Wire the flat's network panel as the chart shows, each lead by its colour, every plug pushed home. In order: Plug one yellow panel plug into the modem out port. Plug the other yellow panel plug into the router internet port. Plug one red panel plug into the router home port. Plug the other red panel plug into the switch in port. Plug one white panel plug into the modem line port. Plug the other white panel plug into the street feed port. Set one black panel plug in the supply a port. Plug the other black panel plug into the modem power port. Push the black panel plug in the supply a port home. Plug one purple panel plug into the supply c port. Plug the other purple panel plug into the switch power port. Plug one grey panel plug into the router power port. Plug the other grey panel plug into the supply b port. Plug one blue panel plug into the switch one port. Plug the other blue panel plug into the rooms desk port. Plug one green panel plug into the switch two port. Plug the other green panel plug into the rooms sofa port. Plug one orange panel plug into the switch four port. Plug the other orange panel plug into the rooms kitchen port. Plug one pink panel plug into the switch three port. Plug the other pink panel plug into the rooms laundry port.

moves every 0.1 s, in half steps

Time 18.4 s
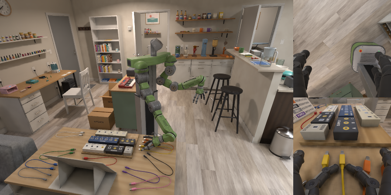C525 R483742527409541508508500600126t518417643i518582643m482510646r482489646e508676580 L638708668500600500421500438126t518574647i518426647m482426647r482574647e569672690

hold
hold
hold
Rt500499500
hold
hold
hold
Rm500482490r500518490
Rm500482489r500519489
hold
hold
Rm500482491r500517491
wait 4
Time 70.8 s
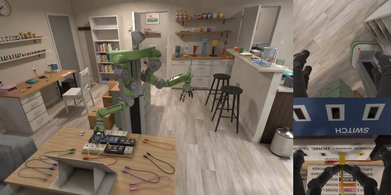C525 R385730523490583444599502485126t518417643i518582643m482509644r482491644e443678613 L595688641500600500421500438126t518574647i518426647m482426647r482574647e526652663

hold
hold
R501516504
R501512504
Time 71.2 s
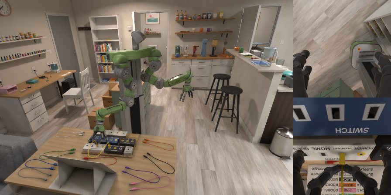C525 R385730523490583445599502485126t518417643i518582643m482509644r482491644e443678613 L595688641500600500421500438126t518574647i518426647m482426647r482574647e526652663

R502508503
R502506503
hold
hold
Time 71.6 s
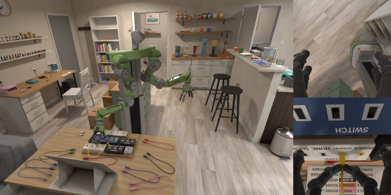C525 R385730523491583445599501485126t518417643i518582643m482509644r482491644e443678613 L595687640500600500421500438126t518574647i518426647m482426647r482574647e526652663

R502506503t500502501m500503499r500497499
Rt500500499m500514499r500486499
Rt500499499m500512497r500488497
Rm500513499r500488497
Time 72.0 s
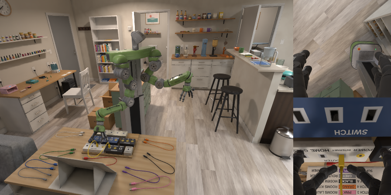C525 R385731523491584446599501485126t518417642i518582643m482519642r482480642e443678613 L595687640500600500421500438126t518574647i518426647m482426647r482574647e526652663

Rm500503502r500496501
R498498501m500498504r500501504
Rr500504504
Rr500505503
